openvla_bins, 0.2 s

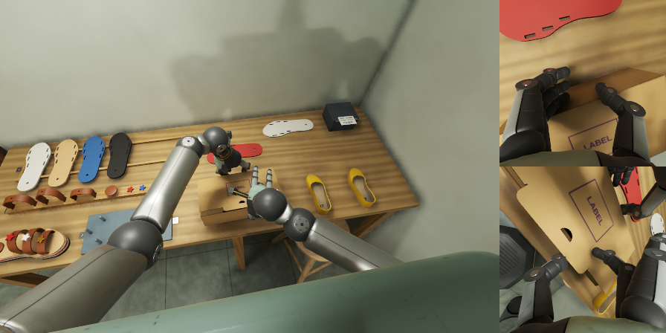R 13 109 779, -15 9 98, 28 -95 13, 28, tips 0 -23 145, 23 99 132, 0 22 146, -23 102 130. L -52 12 891, 20 38 90, 97 3 -23, 39, tips 0 29 145, 23 -28 146, 0 -28 146, -23 -28 146. Base. Head -10 56. Camera 1630, 0 -56 -83

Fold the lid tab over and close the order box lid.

127 128 128 128 128 128 53 128 128 128 128 128 128 128 128 128 128 128 128 128 128 128 128 128 128 81 128 129 128 128 128 128 128 128 128 128 128 128 128 128 128 128 128
